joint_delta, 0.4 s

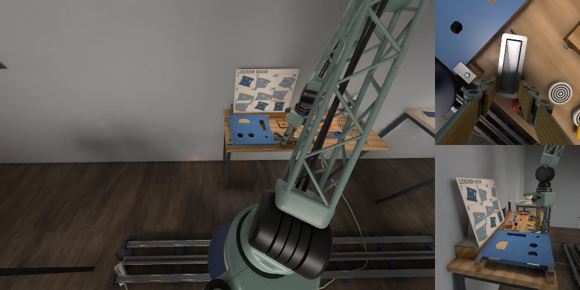R joints 56 44 119 1 17 -66, 405 -545 42, 0 0 -100, 17 -98 0, 44. Torso joints 149. Base. Camera 48 173 774, 56 -30 -77, -47 -88 0

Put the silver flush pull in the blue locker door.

R460458485491560647490 B500500500
